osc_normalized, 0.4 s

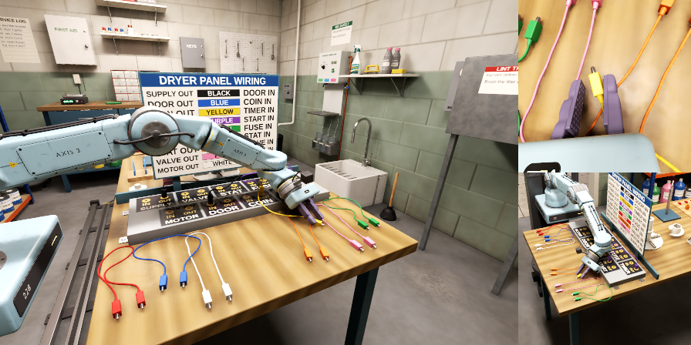R 810 -127 16, 25 -77 -59, -95 -31 0, 24. Base. Camera 445 -574 358, 40 85 -35, 91 -42 1

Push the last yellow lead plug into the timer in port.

[0.000, 0.003, 0.002, 0.000, 0.000, -0.007, 1.00, 0.000, 0.000, 0.000]
